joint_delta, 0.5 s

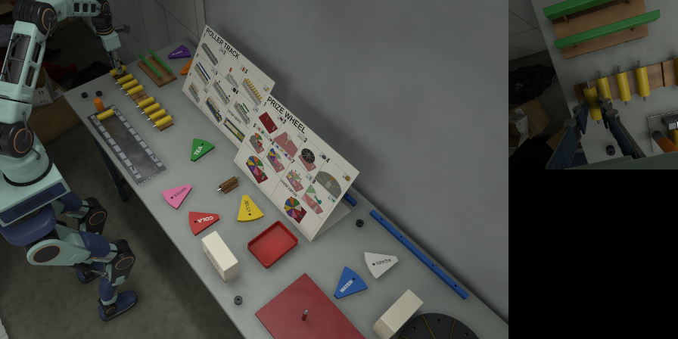R joints -37 51 2 72 -2 57 39, 512 386 67, 1 1 -100, 1 -100 -1, 23. Torso joints 374. Base. Camera 98 -1052 1223, 38 46 -80, 78 -62 1

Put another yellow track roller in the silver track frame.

R546288499811505404462490 B500500500
